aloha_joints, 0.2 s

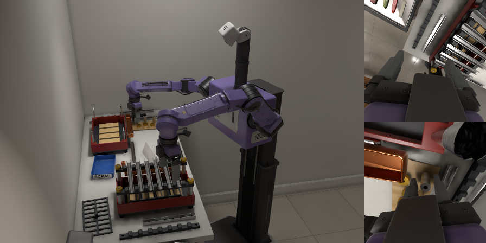R joints 151 111 36 93 -69 -117 26, 372 -607 921, 0 0 -100, 7 -100 0, 38. L joints 141 18 17 64 5 -98 36, 601 300 1162, 0 0 -100, 0 -100 0, 94. Torso joints 781. Base. Camera 1119 1344 1975, -43 -78 -46, -87 49 -1
[2.460, 0.313, 0.298, 1.114, 0.087, -1.703, 0.636, 1.00, 2.629, 1.943, 0.630, 1.617, -1.197, -2.050, 0.448, 0.40, 0.781, 0.000, 0.000, 0.000]

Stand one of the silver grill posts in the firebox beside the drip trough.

[2.460, 0.313, 0.298, 1.114, 0.087, -1.703, 0.635, 1.00, 2.630, 1.945, 0.627, 1.616, -1.202, -2.043, 0.443, 0.40, 0.781, 0.000, 0.000, 0.000]
